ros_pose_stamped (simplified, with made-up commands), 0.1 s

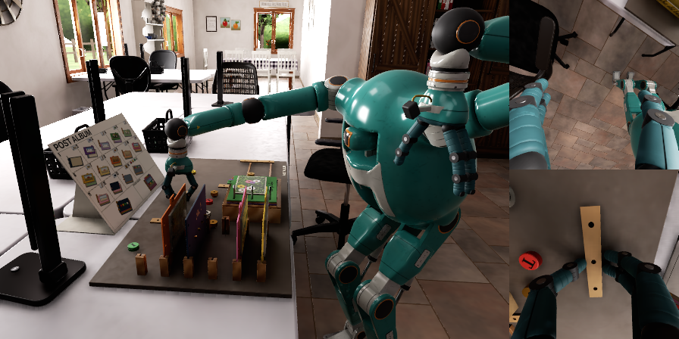R 677 -221 769, 0 1 -100, 91 -41 0, 24, tips 0 -20 145, 12 22 147, -12 20 146. L 319 424 1053, 0 0 -100, 0 -100 0, 126, tips 0 75 145, 12 -74 147, -12 -74 147. Base. Camera 826 863 1275, -33 -87 -35, -94 35 1
right_pose: {position: {x: 0.6771, y: -0.2214, z: 0.7688}, orientation: {x: -0.839, y: -0.544, z: -0.003, w: 0.002}}
right_gripper: {position: 0.0239}
right_thumb: {thumb_x: 0.0000, thumb_y: -0.0198, thumb_z: 0.1453}
right_index: {index_x: 0.0115, index_y: 0.0225, index_z: 0.1467}
right_middle: {middle_x: -0.0115, middle_y: 0.0201, middle_z: 0.1461}
left_pose: {position: {x: 0.3192, y: 0.4236, z: 1.0531}, orientation: {x: -1.000, y: 0.000, z: 0.000, w: 0.000}}
left_gripper: {position: 0.1261}
left_thumb: {thumb_x: 0.0000, thumb_y: 0.0751, thumb_z: 0.1454}
left_index: {index_x: 0.0115, index_y: -0.0740, index_z: 0.1466}
left_middle: {middle_x: -0.0115, middle_y: -0.0740, middle_z: 0.1466}
base: {forward: 0.0000, left: 0.0000, turn_left: 0.000}

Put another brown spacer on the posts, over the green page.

right_pose: {position: {x: 0.6766, y: -0.2212, z: 0.7675}, orientation: {x: -0.839, y: -0.544, z: -0.001, w: 0.003}}
right_gripper: {position: 0.0158}
right_thumb: {thumb_x: 0.0000, thumb_y: -0.0148, thumb_z: 0.1453}
right_index: {index_x: 0.0115, index_y: 0.0178, index_z: 0.1465}
right_middle: {middle_x: -0.0115, middle_y: 0.0161, middle_z: 0.1461}
left_pose: {position: {x: 0.3194, y: 0.4235, z: 1.0530}, orientation: {x: -1.000, y: 0.000, z: 0.000, w: 0.000}}
